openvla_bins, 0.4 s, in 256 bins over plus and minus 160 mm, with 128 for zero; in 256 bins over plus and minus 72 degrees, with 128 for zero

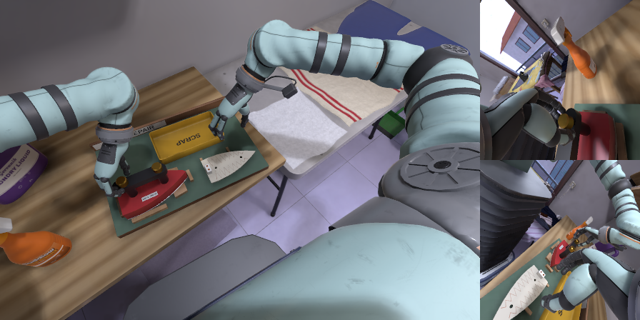R -19 -74 557, -3 51 86, -84 46 -30, 51, tips 13 8 104, 18 71 105, 4 71 105. L -271 47 524, -2 52 86, 24 -83 50, 30, tips 13 -18 104, 18 -60 105, 3 -60 105. Base. Camera 620, 3 -51 -86

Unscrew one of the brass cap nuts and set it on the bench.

128 128 128 128 128 128 160 128 128 128 128 128 128 128 128 128 128 127 128 125 171 199 96 128 128 128 128 128 128 128 128 128 128 128 128
